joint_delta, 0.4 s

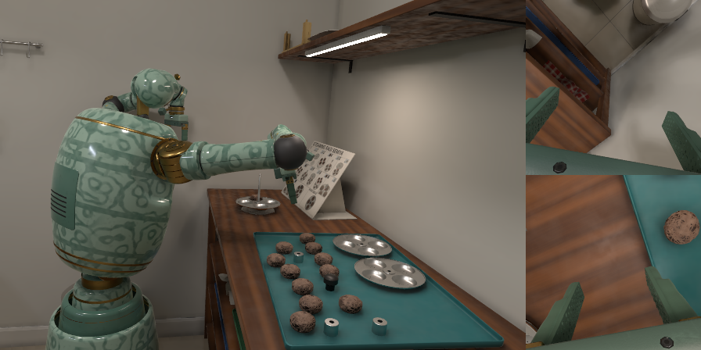R joints 130 64 -107 117 -130 112 59, 511 -345 123, 18 -19 -97, -71 -70 0, 66. L joints 144 57 -99 114 164 -128 104, 445 262 241, 0 0 -100, 0 100 0, 110. Torso joints 183. Base. Camera -511 -1144 450, 72 67 -19, 69 -72 6

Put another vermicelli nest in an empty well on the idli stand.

R509689471529463462282500 L500499500500500500501500 B500500500
